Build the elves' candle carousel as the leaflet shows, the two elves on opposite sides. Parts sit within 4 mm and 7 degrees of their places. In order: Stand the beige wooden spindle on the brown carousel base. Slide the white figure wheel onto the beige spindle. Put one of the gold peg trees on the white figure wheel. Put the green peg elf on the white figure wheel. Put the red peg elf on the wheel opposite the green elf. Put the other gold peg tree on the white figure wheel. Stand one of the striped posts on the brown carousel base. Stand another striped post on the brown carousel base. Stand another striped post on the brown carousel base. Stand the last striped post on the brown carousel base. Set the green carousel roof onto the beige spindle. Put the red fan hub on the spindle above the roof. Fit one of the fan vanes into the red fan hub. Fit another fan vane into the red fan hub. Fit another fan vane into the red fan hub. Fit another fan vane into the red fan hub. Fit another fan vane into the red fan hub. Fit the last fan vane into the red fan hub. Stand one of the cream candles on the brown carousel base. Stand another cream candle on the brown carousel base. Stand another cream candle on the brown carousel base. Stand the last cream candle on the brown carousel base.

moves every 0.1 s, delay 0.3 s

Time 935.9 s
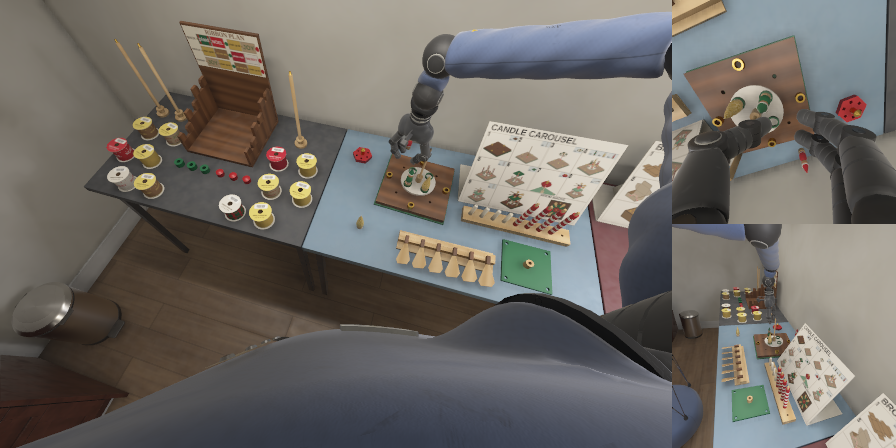C561 R563687420503599511423495564031t500472677i515526678m485526678e639558356

R504503537501481500500
R509506535502482500500
R513509533502482500500
R518511532502482499500e485504508
R522513531503481499500
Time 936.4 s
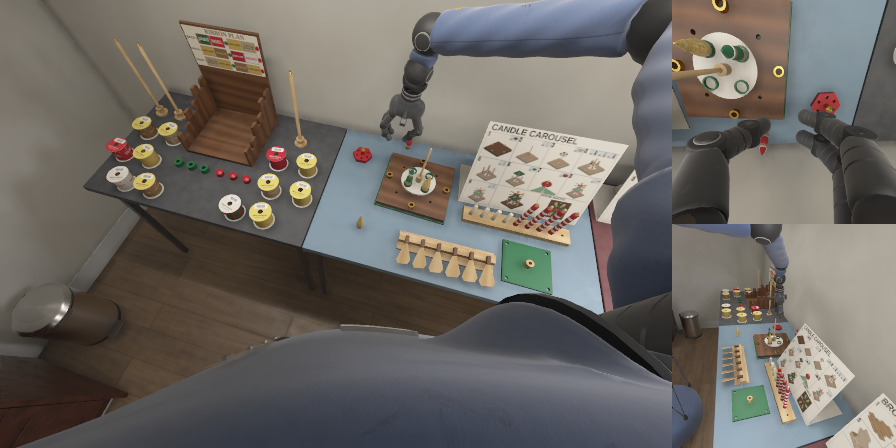C561 R558686444499599510405496531034t500471677i515528678m485528678e628556364

R526515529503482499500
R532519527502483499500
R533520524502484500500
R528519517502488500500
R519516510502493499500
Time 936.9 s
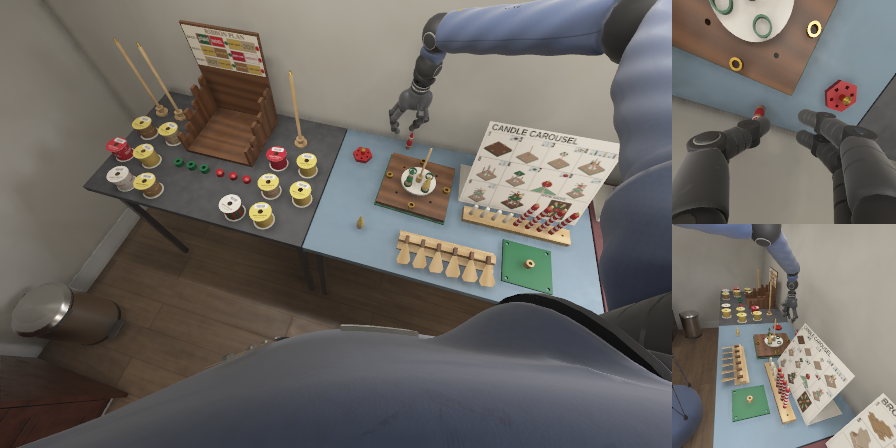C561 R569694462496599512400496496034t500471677i515528678m485528678e621558367

R509508503502497499500
R501501499
hold
R499498498500500500500
hold
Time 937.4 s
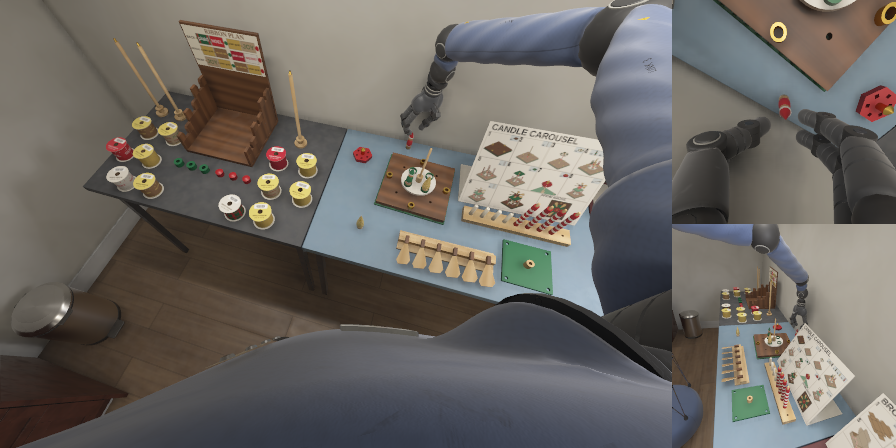C561 R581703470493599512403496477034t500471677i515528678m485528678e617563368

hold
R499505499
R499511499e488511504
R499519499e485515504
R499523500
